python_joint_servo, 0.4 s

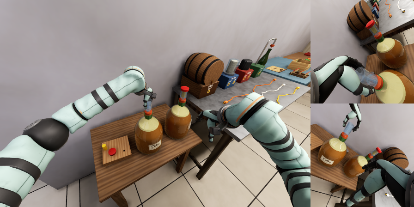R joints 35 55 -1 144 117 -150 115, 385 -256 1041, 0 0 -100, 100 0 0, 81, tips 13 -10 103, 18 89 104, 3 90 105. L joints 84 20 -50 75 78 -92 63, 590 -61 1030, 0 0 -100, -88 47 0, 52, tips 13 -7 104, 18 -71 105, 3 -71 105. Torso joints 250. Base. Camera 145 -17 1387, 77 -14 -63, -17 -99 2
right.servo_j([0.603, 0.959, -0.013, 2.517, 2.051, -2.621, 2.010])
right.gripper.move(0.081)
right.move_thumb(0.013, -0.010, 0.103)
right.move_index(0.018, 0.089, 0.104)
right.move_middle(0.003, 0.090, 0.105)
left.servo_j([1.464, 0.358, -0.868, 1.310, 1.365, -1.612, 1.101])
left.gripper.move(0.052)
left.move_thumb(0.013, -0.007, 0.104)
left.move_index(0.018, -0.071, 0.105)
left.move_middle(0.003, -0.071, 0.105)
torso.move(0.250)
base.move(0.000, 0.000, 0.000)

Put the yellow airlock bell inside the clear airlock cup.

left.servo_j([1.531, 0.376, -0.835, 1.301, 1.448, -1.683, 1.116])
left.gripper.move(0.051)
